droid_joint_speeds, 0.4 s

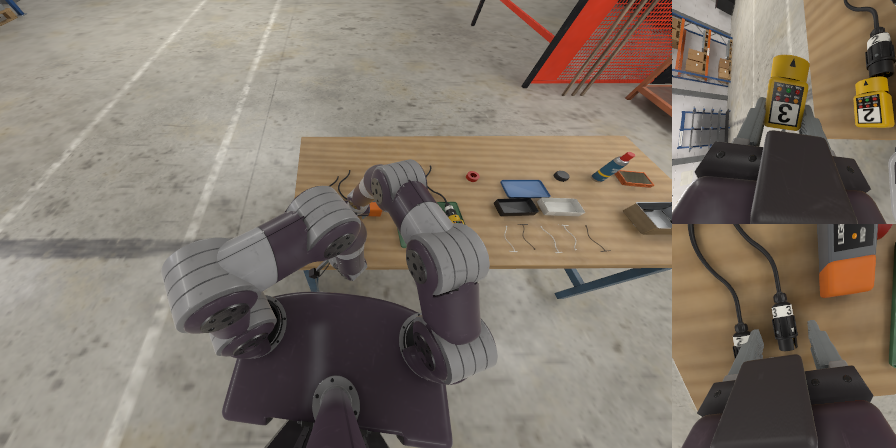R joints -23 45 37 71 -31 10 46, 530 -13 918, 33 4 -94, 12 -99 0, 65. L joints -51 9 69 95 99 -64 -83, 367 129 1043, 64 62 -45, -13 -49 -86, 49. Torso joints 827. Camera 10 7 1688, 52 5 -85, 10 -99 0

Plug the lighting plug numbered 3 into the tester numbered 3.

[0.02, 0.45, -0.14, -0.32, 0.06, 0.01, -0.08, 0.31, -0.01, 0.02, -0.01, -0.01, 0.02, -0.02, 0.00, 0.58, 0.000]
